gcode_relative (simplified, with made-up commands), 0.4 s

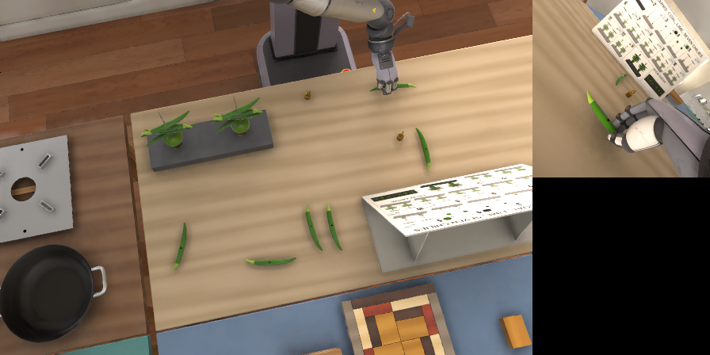R 445 81 29, 5 7 -100, 100 0 5, 6, tips 13 31 104, 20 50 105, 5 48 105, -9 34 50. Base. Camera 984 -310 1109, -31 3 -95, 19 98 -3

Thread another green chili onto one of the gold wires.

G91 G1 X16.4 Y-74.3 Z49.0 A0.0 B-0.5 C-0.5 S0.0
M100 (ring) 0.0 0.8 -1.6
